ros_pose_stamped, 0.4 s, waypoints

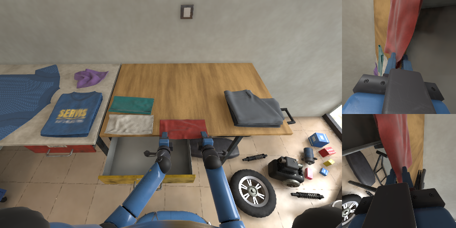R 557 -186 805, 90 0 -43, 43 0 90, 20. L 553 35 804, 91 0 -42, -42 0 -91, 20. Base. Head 0 52. Camera 106 0 1577, 62 0 -78, 0 -100 0
right_pose: {position: {x: 0.5565, y: -0.1865, z: 0.8050}, orientation: {x: 0.597, y: 0.597, z: 0.380, w: 0.378}}
right_gripper: {position: 0.0199}
left_pose: {position: {x: 0.5535, y: 0.0352, z: 0.8044}, orientation: {x: -0.596, y: 0.597, z: -0.380, w: 0.379}}
left_gripper: {position: 0.0199}
base: {forward: 0.0000, left: 0.0000, turn_left: 0.000}
head: {pan: -0.001, tilt: 0.902}

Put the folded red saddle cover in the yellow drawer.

right_pose: {position: {x: 0.5565, y: -0.1865, z: 0.8090}, orientation: {x: 0.599, y: 0.595, z: 0.379, w: 0.379}}
right_gripper: {position: 0.0067}
left_pose: {position: {x: 0.5535, y: 0.0352, z: 0.8084}, orientation: {x: -0.595, y: 0.597, z: -0.381, w: 0.380}}
left_gripper: {position: 0.0055}
base: {forward: -0.0006, left: -0.0007, turn_left: 0.000}
head: {pan: -0.003, tilt: 0.903}
